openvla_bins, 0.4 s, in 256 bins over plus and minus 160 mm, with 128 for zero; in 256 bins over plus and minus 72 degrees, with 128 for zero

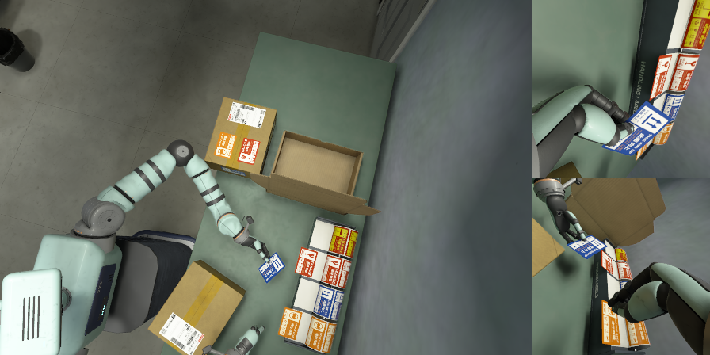R -30 485 1029, 30 9 95, 65 -75 -13, 0, tips 10 38 103, 18 39 104, 3 43 106. L 6 297 1142, 52 73 -45, -44 -22 -87, 0, tips 15 -37 103, 19 -44 106, 2 -45 107. Base. Camera 1270, -1 -20 -98

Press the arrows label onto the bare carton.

71 112 120 130 118 108 0 128 128 128 129 129 128 128 128 128 93 106 144 159 146 166 0 127 128 128 128 127 128 128 128 128 128 128 128
